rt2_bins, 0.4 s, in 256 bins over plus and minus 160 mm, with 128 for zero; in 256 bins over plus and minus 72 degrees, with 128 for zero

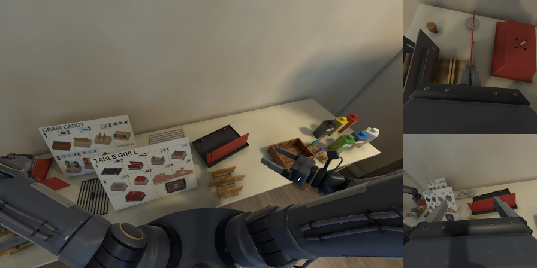R 291 -297 333, 77 59 -23, 52 -80 -32, 110. L 347 800 117, -18 60 -78, 96 28 0, 2. Base. Camera 48 -6 790, 63 -7 -77, -11 -99 0

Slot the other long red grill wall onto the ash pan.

0 128 128 128 128 128 128 0 125 123 163 128 128 132 255 128 128 128
